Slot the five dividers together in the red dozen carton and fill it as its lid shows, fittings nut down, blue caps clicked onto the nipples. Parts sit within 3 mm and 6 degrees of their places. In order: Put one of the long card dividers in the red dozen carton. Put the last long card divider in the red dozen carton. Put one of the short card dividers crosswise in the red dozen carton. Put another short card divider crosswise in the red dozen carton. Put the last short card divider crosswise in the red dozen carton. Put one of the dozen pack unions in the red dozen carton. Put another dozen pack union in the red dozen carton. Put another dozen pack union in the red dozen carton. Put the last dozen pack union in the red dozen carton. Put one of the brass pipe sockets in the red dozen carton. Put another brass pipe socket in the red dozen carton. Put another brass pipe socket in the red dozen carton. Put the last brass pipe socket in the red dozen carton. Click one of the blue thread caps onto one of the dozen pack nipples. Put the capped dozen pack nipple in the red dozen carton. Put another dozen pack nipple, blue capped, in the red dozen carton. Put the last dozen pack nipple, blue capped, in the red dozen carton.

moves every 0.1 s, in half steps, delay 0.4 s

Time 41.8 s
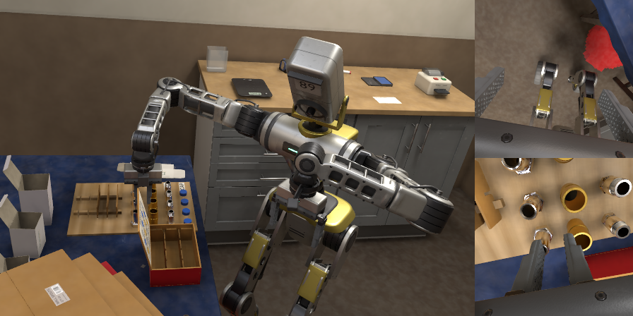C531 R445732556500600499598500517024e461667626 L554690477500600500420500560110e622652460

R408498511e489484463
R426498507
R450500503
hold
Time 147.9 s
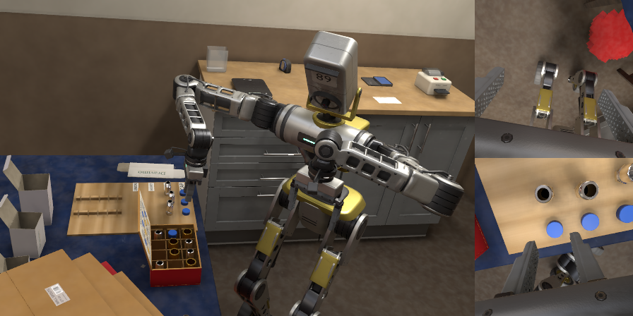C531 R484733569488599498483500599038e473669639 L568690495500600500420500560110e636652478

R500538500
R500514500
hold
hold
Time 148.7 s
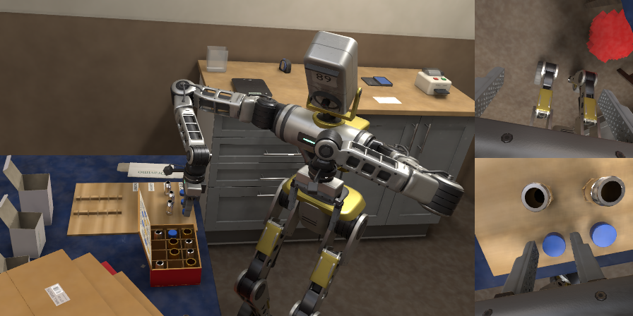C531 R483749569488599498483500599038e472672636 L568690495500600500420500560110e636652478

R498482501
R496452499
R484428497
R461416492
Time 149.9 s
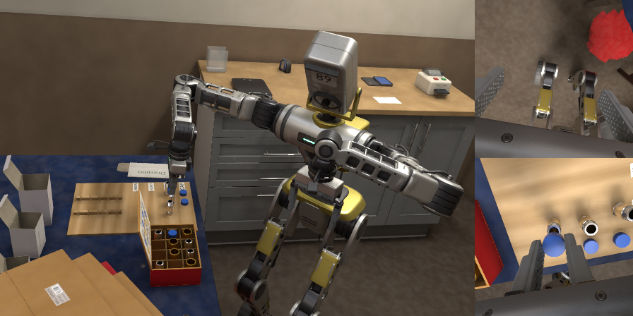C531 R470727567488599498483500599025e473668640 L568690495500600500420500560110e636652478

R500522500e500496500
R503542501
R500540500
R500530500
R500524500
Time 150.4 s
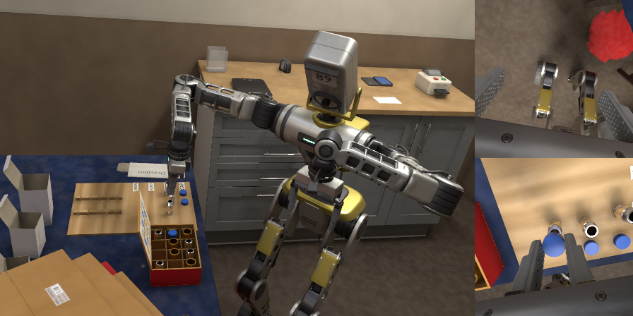C531 R470728567488599498483500599025e473668640 L568690495500600500420500560110e636652478

R502524499
R500524500
R500524500
R501522502
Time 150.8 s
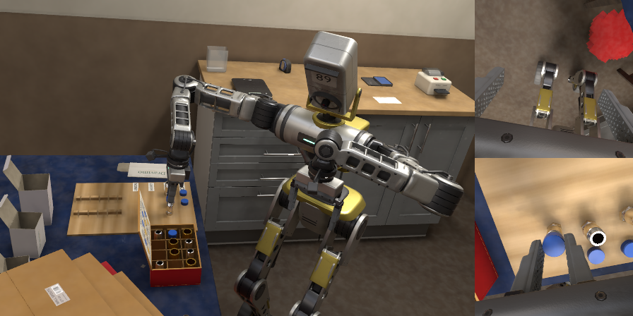C531 R470736567488599498483500599025e473669639 L568690495500600500420500560110e636652478

R501522502
hold
hold
R501508502
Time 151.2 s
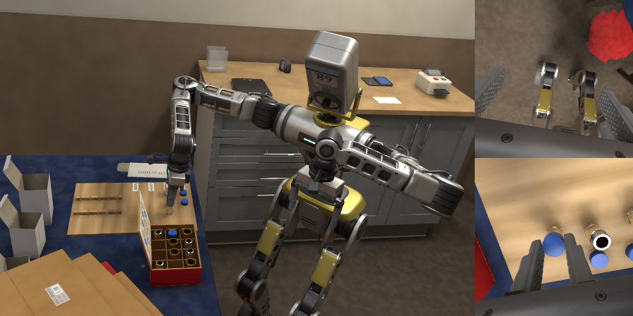C531 R470739567487599498483500599025e472670638 L568690495500600500420500560110e636652478

R501492502
R501468497
R502440487
R501432460
R500438432
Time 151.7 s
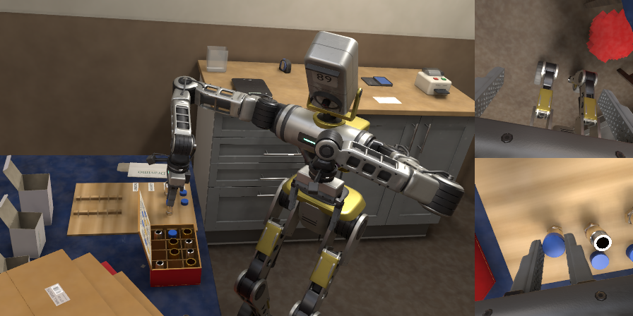C531 R470739567487599498483500599025e472670638 L568690495500600500420500560110e636652478

R499456411e488464413
R499474401e493468403
R500490396e500480396
R500500396498502501500e507488398
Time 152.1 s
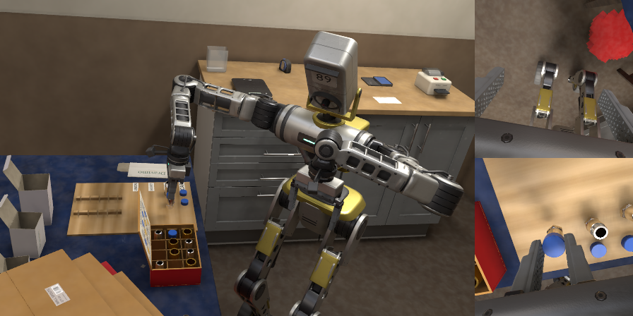C531 R470729563488599498483500599025e472667635 L568690495500600500420500560110e636652478

R500502396
R500502396
R500502396
R498502399
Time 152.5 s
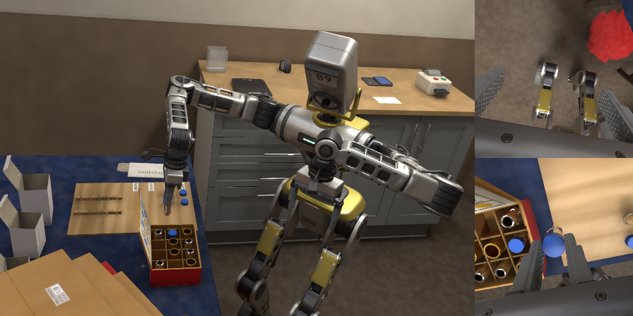C531 R470722542488599499483499599025e470661614 L568690495500600500420500560110e636652478

R499502413
R498502435
R498500465
hold
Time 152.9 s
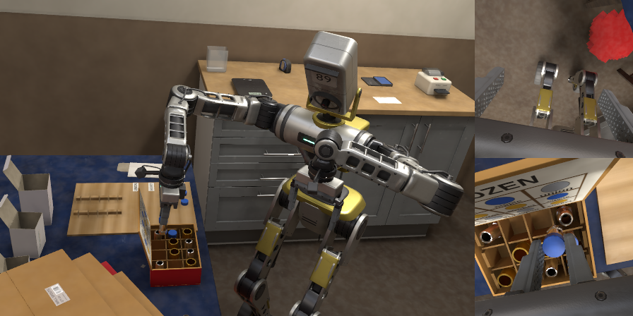C531 R469723519488599499484499599025e474661592 L568690495500600500420500560110e636652478

hold
hold
hold
hold
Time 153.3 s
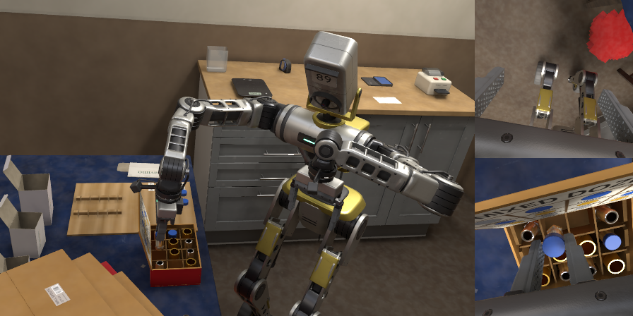C531 R469723505488599498484500599025e480663578 L568690495500600500420500560110e636652478

R498524501
R498548501
R498566501
R500568500
R500554500
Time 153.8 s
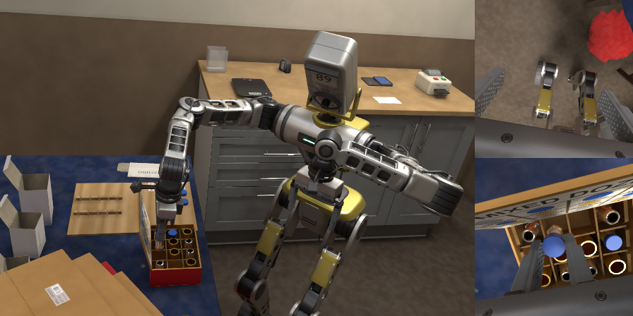C531 R469723505488599498484500599025e480663578 L568690495500600500420500560110e636652478

R500534500
R500516500
hold
hold
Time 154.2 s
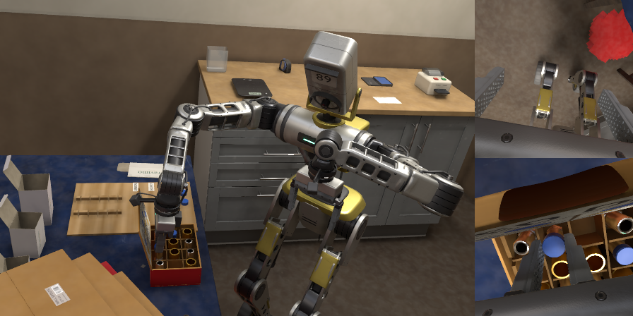C531 R469737505488599498484500599025e480670577 L568690495500600500420500560110e636652478

R501502502500500500510
R501502502500500500504
hold
hold
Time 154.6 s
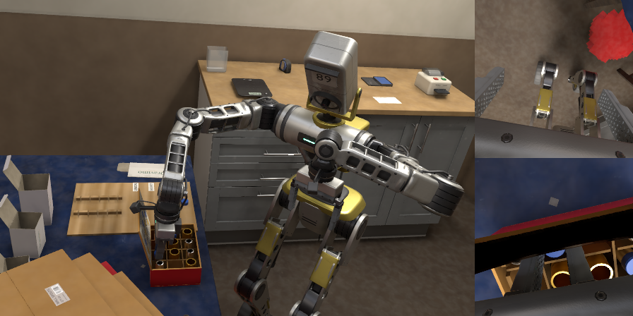C531 R469740505488599498484500599025e480671577 L568690495500600500420500560110e636652478

R500494500
R501474502
R501454510
R506458542
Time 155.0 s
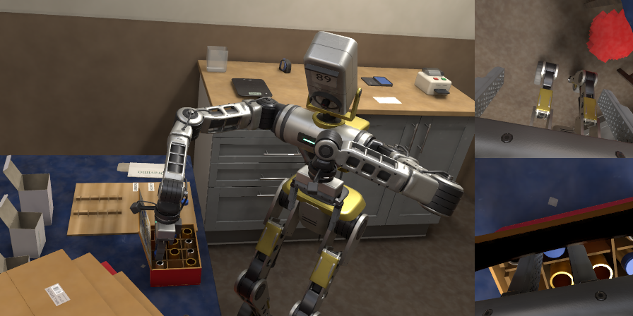C531 R469740505488599498484500599029e480671577 L568690495500600500420500560110e636652478

R510476577500500500509
R514492599e462478592
R516500607e467484600
R517504609e474492602
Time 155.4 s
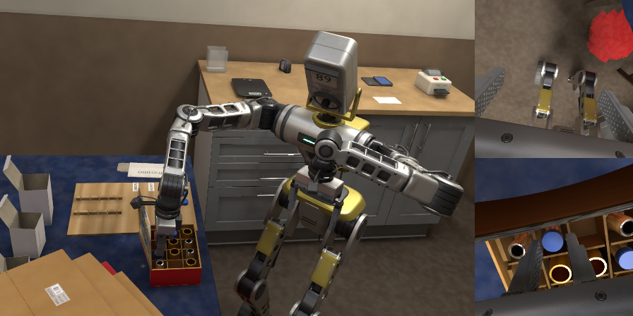C531 R469735506488599498484500599029e479668578 L568690495500600500420500560110e636652478

R516506611
R516504611
R516504611
R516502611
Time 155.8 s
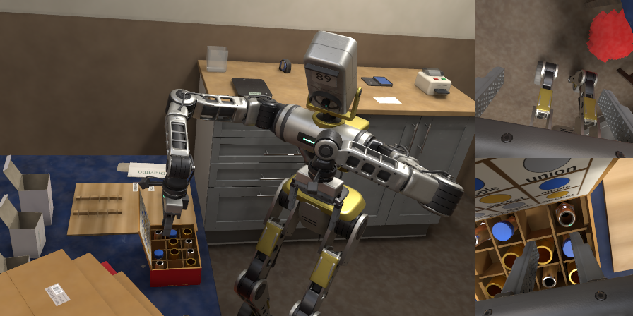C531 R473732528487599497484501599038e471664603 L568690495500600500420500560110e636652478

R516504611
R516504611502498499500
R514504607
R513504591
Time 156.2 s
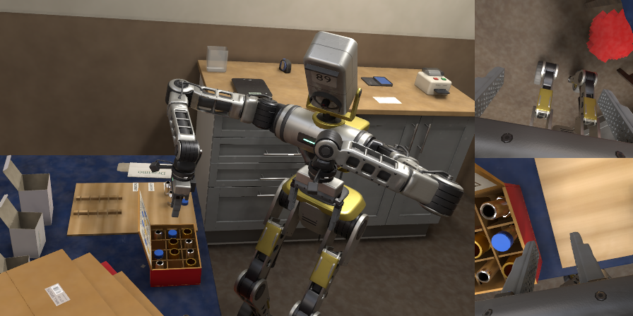C531 R476733549487599497484501599038e470665620 L568690495500600500420500560110e636652478

R512502570
R505502539
hold
R500500500
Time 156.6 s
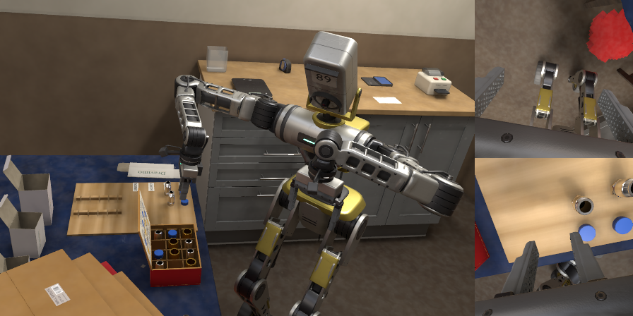C531 R480733573487599497483501599038e475670645 L568690495500600500420500560110e636652478

R500500500
R500504500
R500530500
R500558500
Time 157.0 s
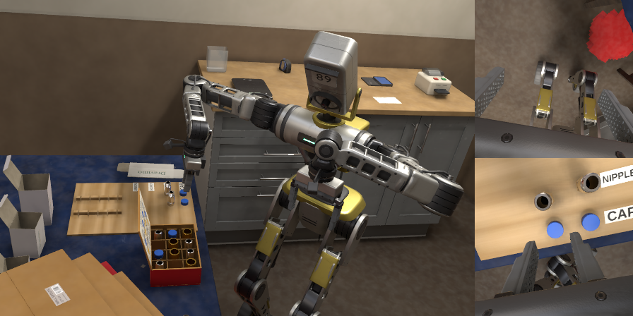C531 R481734583488599498483500599038e480674655 L568690495500600500420500560110e636652478

R500568500
R500562500
R500538500
hold
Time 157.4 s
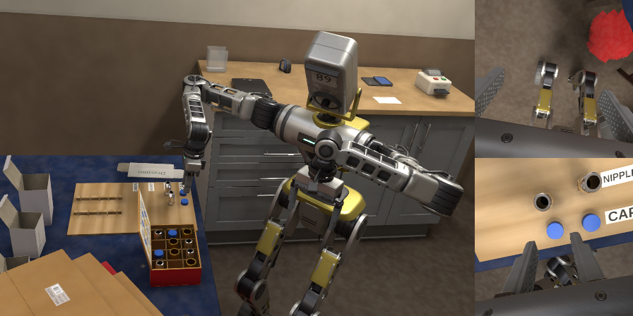C531 R481736583488599498483500599038e480674655 L568690495500600500420500560110e636652478

R500502500
R500500500500500500462
hold
hold
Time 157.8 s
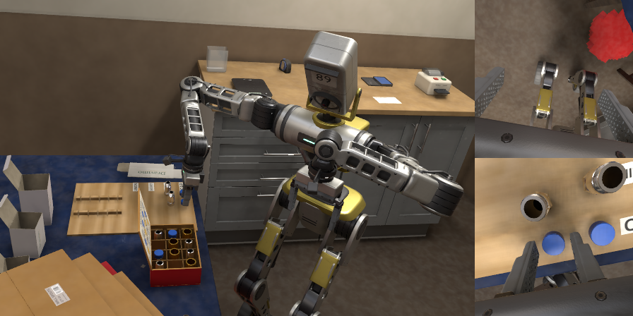C531 R481749583488599498483500599038e479675653 L568690495500600500420500560110e636652478

hold
R500494500
R497470499
R493442498
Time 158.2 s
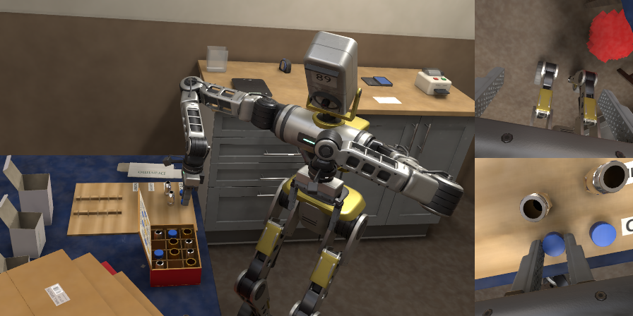C531 R481749583488599498483500599025e479675653 L568690495500600500420500560110e636652478

R477420495500494500500
R461416491500488500500
R451434488502486499500
R451458488502484499500
R470482492500488500500
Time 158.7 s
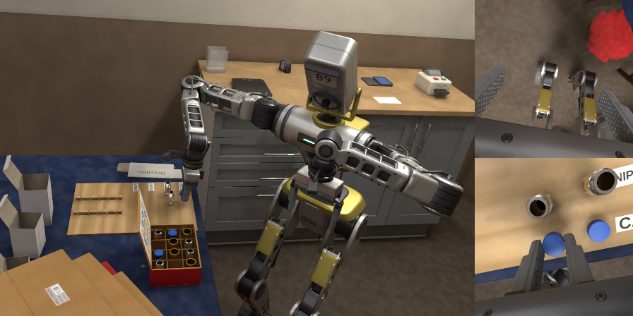C531 R480740582488599498482500598025e480674655 L568690495500600500420500560110e636652478

hold
R500500500
R500500500
R500504500
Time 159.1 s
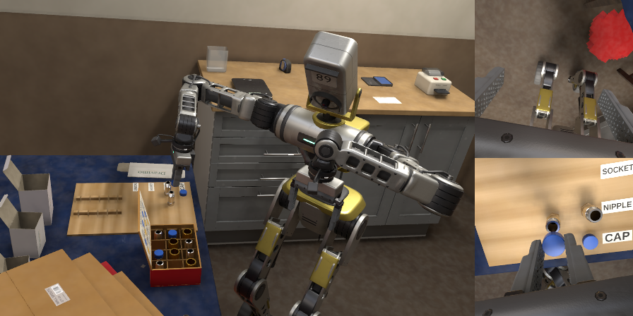C531 R471728580489599497473500596025e479673654 L568690495500600500420500560110e636652478

R500522500
R500540500
R500540500
R500530500
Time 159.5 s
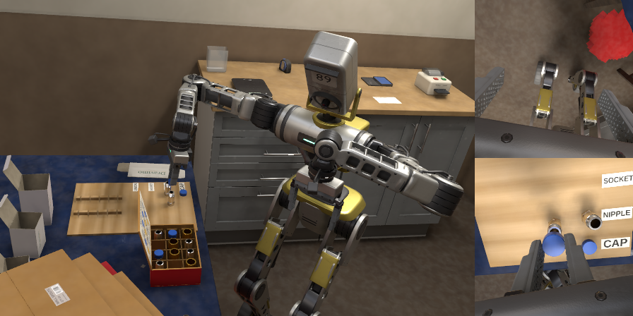C531 R470727580488599497471500596025e479673654 L568690495500600500420500560110e636652478

R502524499
R500522500
R500524500
R500524500
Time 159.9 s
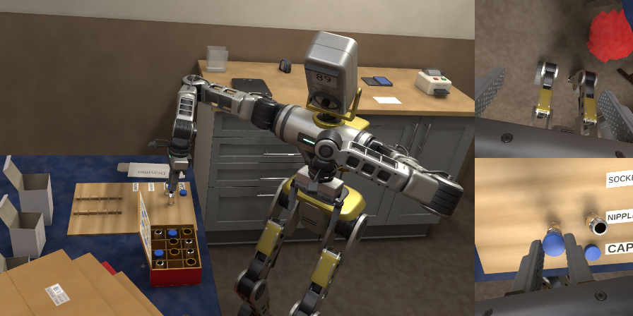C531 R470734580488599497471500596025e479673654 L568690495500600500420500560110e636652478

R501522502
hold
hold
hold
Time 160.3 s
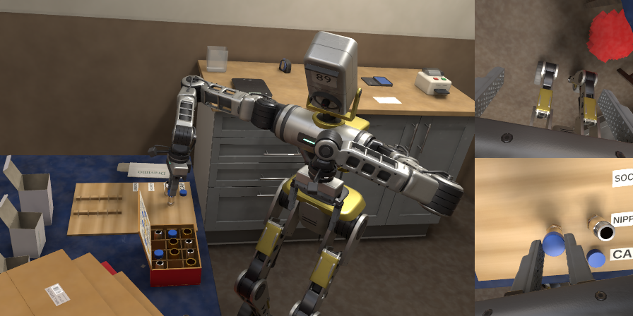C531 R470738580488599496471500596025e479674653 L568690495500600500420500560110e636652478

R501508502
R501492502
R501466497
R501440485
R500432458500502500500
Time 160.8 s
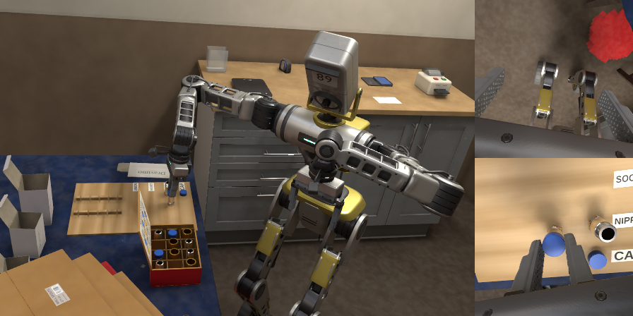C531 R470739580487599496471500596025e479674653 L568690495500600500420500560110e636652478

R496438429500504500500
R497456408500506500500
R498476397500508500500
R498492392500508500500e478474389
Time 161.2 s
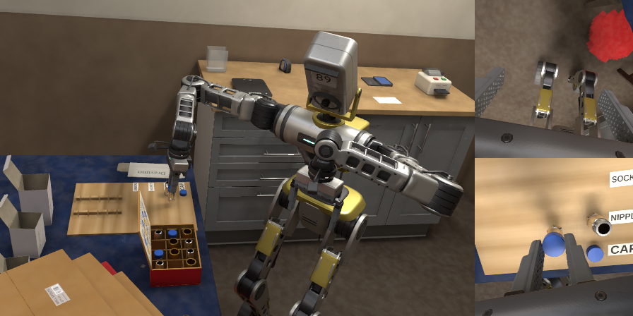C531 R470730578488599496471500596025e477672650 L568690495500600500420500560110e636652478

R496500393498506501500e487480392
R496500393498506501500e496486393
R497502395498506501500e505490392
R496502393498506501500
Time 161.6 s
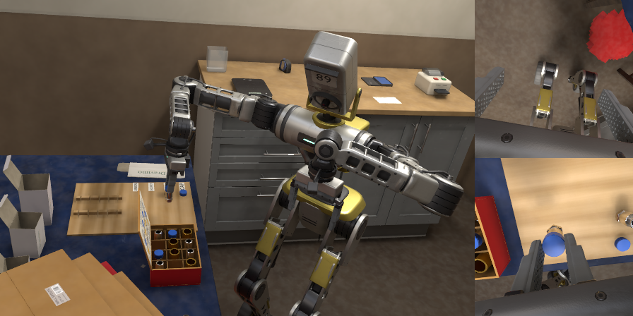C531 R469722560488599498475500597025e471668634 L568690495500600500420500560110e636652478

R497502395498506501500
R497502412
R498502433501502502500
R498500465
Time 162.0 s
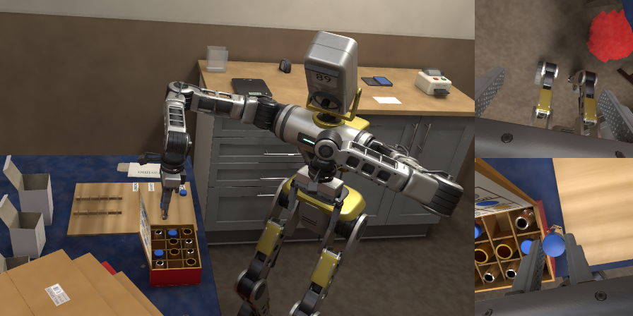C531 R468722537488599498480500598025e470664610 L568690495500600500420500560110e636652478

R499500490498502501500
hold
hold
hold
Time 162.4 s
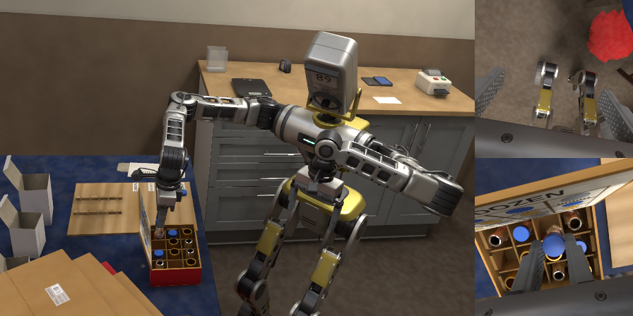C531 R468723517488599499484499599025e474664590 L568690495500600500420500560110e636652478

R500524500
R498550501
R498566501
R500568500
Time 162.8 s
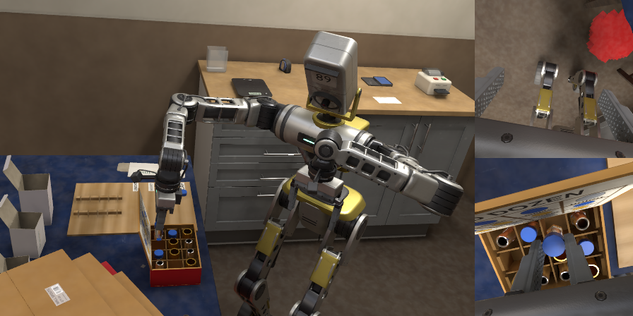C531 R467723516488599498485500599025e474665589 L568690495500600500420500560110e636652478

R500554500
R500534500
R500514500
R500504500
